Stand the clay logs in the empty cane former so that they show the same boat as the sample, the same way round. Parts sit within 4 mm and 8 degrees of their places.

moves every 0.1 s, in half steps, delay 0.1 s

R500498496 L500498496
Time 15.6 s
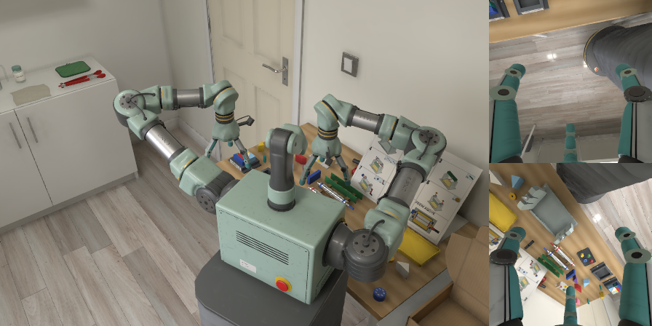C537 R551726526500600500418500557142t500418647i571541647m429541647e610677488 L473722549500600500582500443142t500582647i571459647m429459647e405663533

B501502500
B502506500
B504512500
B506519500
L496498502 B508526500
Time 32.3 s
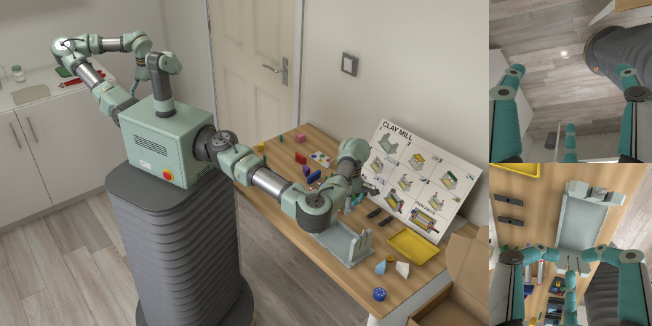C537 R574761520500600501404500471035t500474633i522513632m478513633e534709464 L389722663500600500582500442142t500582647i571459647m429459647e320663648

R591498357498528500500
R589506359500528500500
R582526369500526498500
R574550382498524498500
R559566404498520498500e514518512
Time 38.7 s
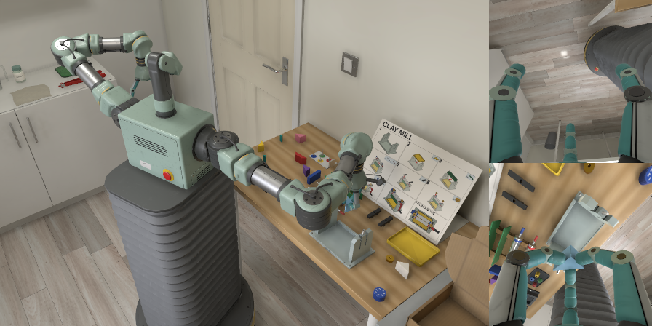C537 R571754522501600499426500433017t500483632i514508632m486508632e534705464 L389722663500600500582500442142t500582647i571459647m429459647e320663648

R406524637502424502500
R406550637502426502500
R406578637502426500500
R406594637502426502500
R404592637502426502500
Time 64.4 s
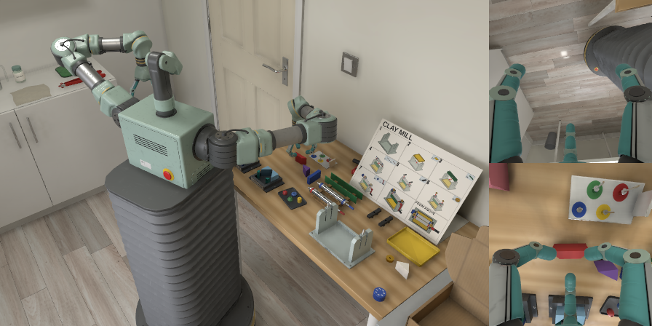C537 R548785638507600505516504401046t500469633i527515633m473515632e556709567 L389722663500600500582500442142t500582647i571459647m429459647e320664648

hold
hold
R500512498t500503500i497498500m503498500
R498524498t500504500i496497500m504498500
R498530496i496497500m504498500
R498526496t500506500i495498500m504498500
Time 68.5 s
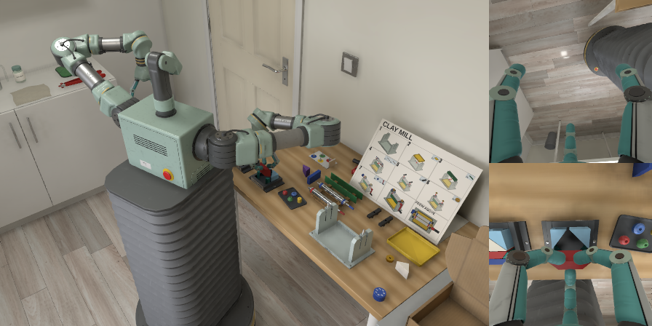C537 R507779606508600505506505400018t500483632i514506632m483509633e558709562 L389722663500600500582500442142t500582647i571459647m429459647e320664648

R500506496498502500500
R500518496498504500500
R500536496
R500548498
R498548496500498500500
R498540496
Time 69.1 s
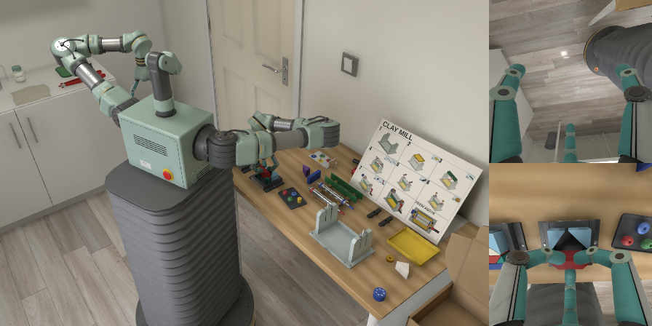C537 R507783606508600504504504400018t500483632i514506632m483509633e557712562 L389722663500600500582500442142t500582647i571459647m429459647e320664648

R498526496500496500500
Rt500502499m507496496
hold
hold
hold
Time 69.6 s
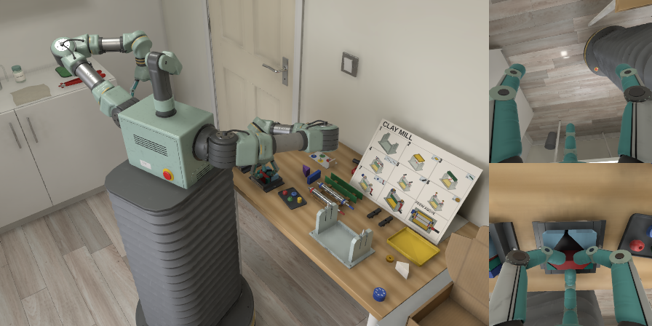C537 R507789606508600504506504400018t500483632i514506632m483509633e557716562 L389722663500600500582500442142t500582647i571459647m429459647e320664648

R500500498i497501499m505497497
Rt500501500i499500500m502499499
Rt500499500i501500500m499500500
Rt500497500i502501500m498501500
Rt500496500i503502500m497502500
Rt500496500i504503500m497502500
Rt500497500i503502500
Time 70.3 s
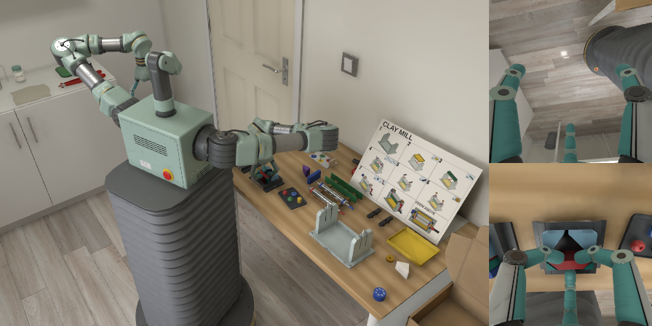C537 R507789606508600504506504400023t500480632i516507632m481511633e557716562 L389722663500600500582500442142t500582647i571459647m429459647e320664648

Rt500497500
R500494498
R502472498t500498501
R504450498500498500500t500494501i505503500m498501500
R512442498500496500500t500489503i512508504m491506503
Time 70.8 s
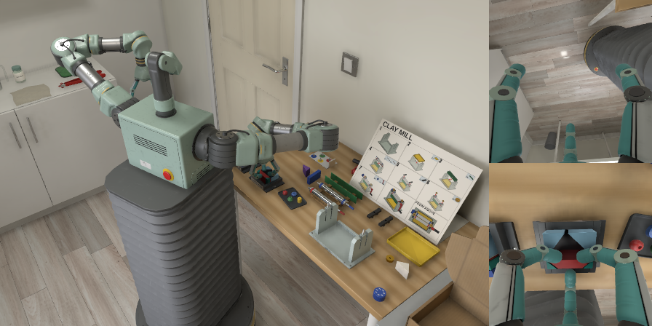C537 R507788606508600504506504400029t500477632i518509632m479512633e557715562 L389722663500600500582500442142t500582647i571459647m429459647e320664648

R522450499498490502500t500488508i518512514m484510513
R540468501498484502500t500478514i521514514m479512513
R556482504496476502500t500477511i519512508m480511508
R570492504496472502500t500482505i514509502m486508502
R578496504496468504500
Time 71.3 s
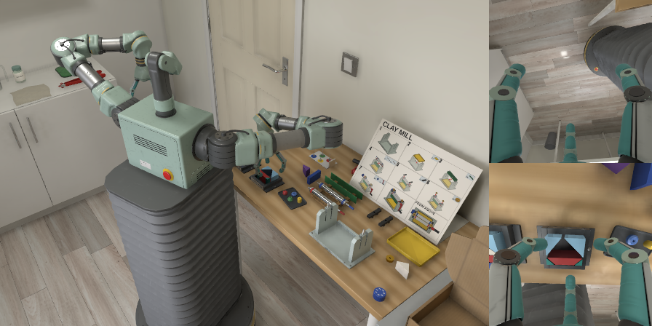C537 R513780607507600503515502401087t500449647i544525646m455526646e559709558 L389722663500600500582500442142t500582647i571459647m429459647e320664648

R582498503496466504500
R584498505498466504500t500497499
R584498505498466502500t500498500
R582498505498466502500
R582496505498464502500
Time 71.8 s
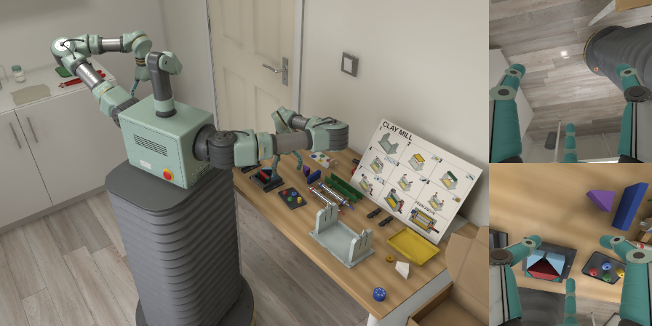C537 R529780608504600502536500407100t500442646i550529646m450529646e562705549 L389722663500600500582500442142t500582647i571459647m429459647e320664648

R582498505498464504500
R584496505498464504500
R582498505498466504500
R576502504498468502500
R568506502498472502500
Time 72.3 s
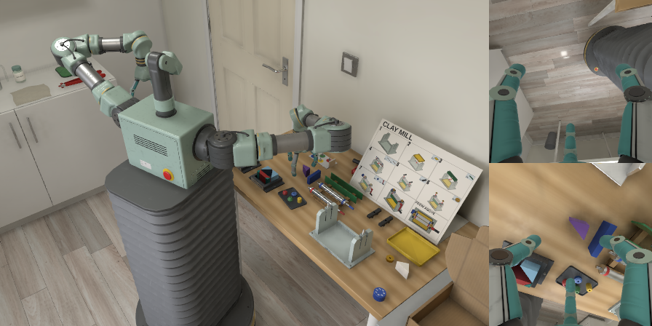C537 R544780609501600501557500418100t500441647i550529646m450529646e562703543 L389722663500600500582500442142t500582647i571459647m429459647e320664648

R554512504498476502500
R542514501500482502500
R526512501500488500500
hold
hold
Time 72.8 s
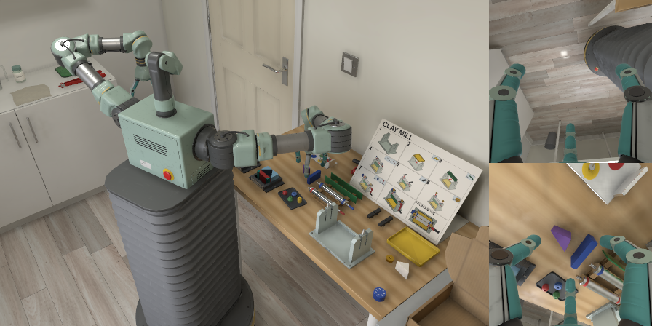C537 R554783610500600500567500426100t500441647i550529646m450529646e562703543 L389722663500600500582500442142t500582647i571459647m429459647e320664648

hold
R498498498500500500500
hold
R498502498t500502500i498499500m502499500
R498520498500498500500t500506500i494496500m506496500
R498538496t500504500i497498500m503498500
R498542496i496498500m504498500
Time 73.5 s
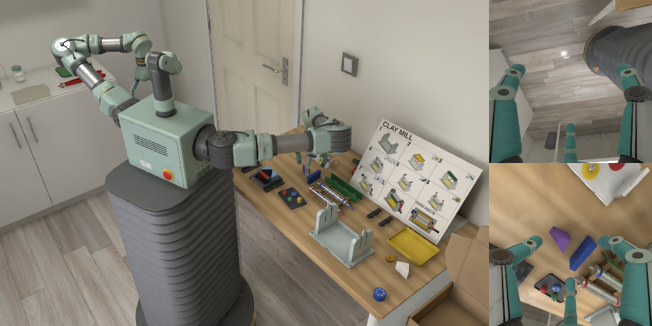C537 R554785610500600500568500427093t500445647i547527646m453527646e562703543 L389722663500600500582500442142t500582647i571459647m429459647e320664648

R500532498500498500500t500504500i494497500m506497500
R500518498t500502500i499499500m501499500
R500508498i497498500m503498500
Ri502501500m498501500
Rt500504500i496498500m504498500
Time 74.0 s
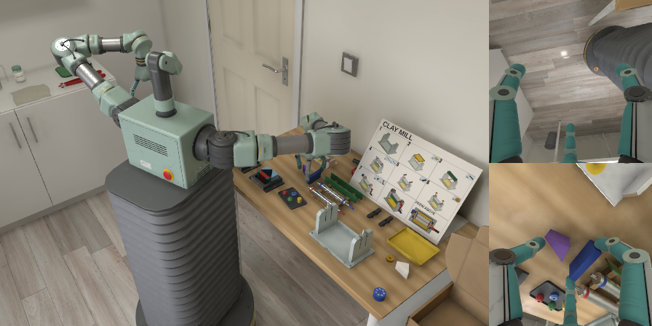C537 R554790610500600500569500428085t500448647i543525646m457525646e562707544 L389722663500600500582500442142t500582647i571459647m429459647e320664648

Rt500505500i496497500m505498500
Rt500505500
Rt500505500i500501500m500501500
Rt500502500i495499500m504498500
Rt500504499i491496499m508496499
